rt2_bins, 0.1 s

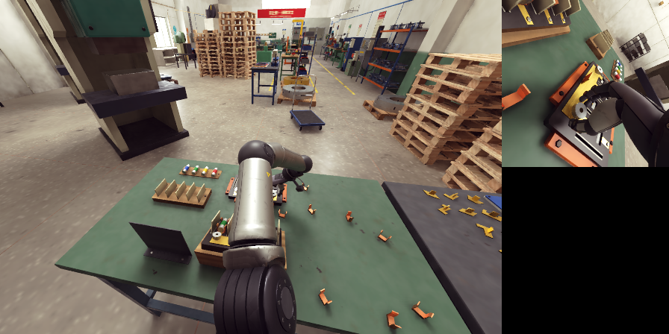R 53 -623 892, 0 0 -100, 100 -4 0, 35, tips 13 16 104, 20 64 106, 5 63 105, -8 34 55. Base. Head -80 38. Camera 64 -88 1457, 14 -78 -62, -98 -17 0

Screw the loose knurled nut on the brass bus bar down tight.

0 128 127 128 127 128 129 144 128 128 128 128 128 128 128 128 128 128 128 128 128 128 128 128 128
